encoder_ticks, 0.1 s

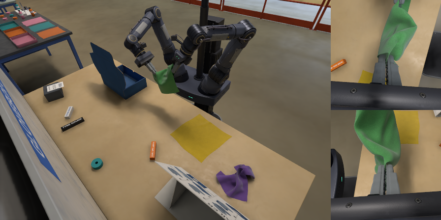R joints -15 12 -3 92 31 71 -87, 428 -44 1058, 0 76 -65, 100 0 0, 2. L joints -4 5 21 82 -2 79 -66, 424 106 1123, 22 -42 -88, -97 -9 -21, 2. Torso joints 390. Base. Camera 1095 649 1675, -52 -49 -70, -64 77 -6
1882,2189,2016,3097,2402,2861,1053,2,2006,2104,2287,2981,2024,2950,1301,2,390,0,0,2048

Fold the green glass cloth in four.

1904,2193,2022,3138,2464,2834,997,0,1957,2120,2308,2925,1918,3010,1362,0,390,0,0,2048
